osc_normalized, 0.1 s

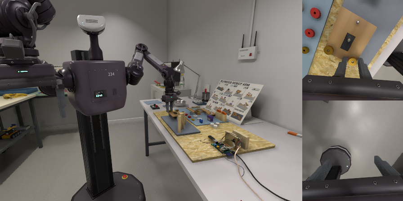R 425 -323 298, 0 0 -100, 0 -100 0, 110. L 145 488 73, 0 0 -100, -13 -99 0, 28. Base. Camera 847 -339 410, -72 66 -23, 68 73 -3

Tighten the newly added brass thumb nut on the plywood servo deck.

[0.000, 0.000, 0.000, 0.000, 0.000, 0.000, -1.00, 0.002, 0.000, -0.003, 0.002, 0.001, 0.317, 0.49, 0.000, 0.000, 0.000]
